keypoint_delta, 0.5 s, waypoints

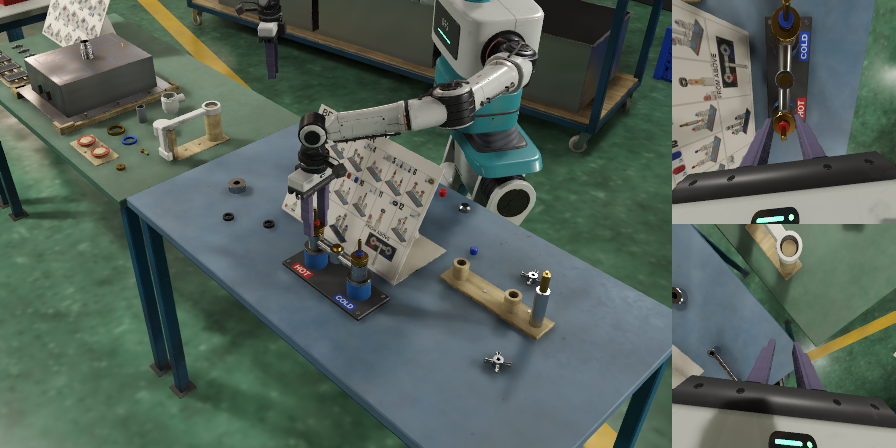R -193 970 2028, 0 100 0, 11 0 99, 32. L -51 1046 1363, 0 100 0, -63 0 -78, 40. Base. Camera 1168, 0 61 79, 100 0 0

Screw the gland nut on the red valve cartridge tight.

R500500500 L500500500489500557510500442 B500500500
